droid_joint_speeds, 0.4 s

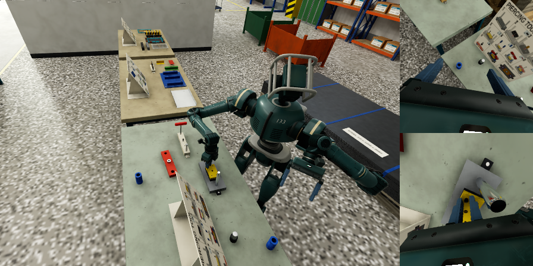R joints 63 42 -67 114 -107 101 147, 406 -162 74, 1 0 -100, -99 -16 -1, 16. L joints 92 68 -55 127 -107 102 61, 442 303 343, 66 12 -75, 18 -98 0, 104. Torso joints 419. Base. Camera 1081 326 1024, -58 -49 -65, -69 73 6

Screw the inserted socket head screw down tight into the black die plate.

[0.12, 0.03, -0.15, 0.01, 0.05, -0.09, -1.92, 0.86, 0.00, 0.00, 0.00, 0.00, 0.00, 0.00, 0.00, 0.06, 0.000, 0.000, 0.000, 0.000]
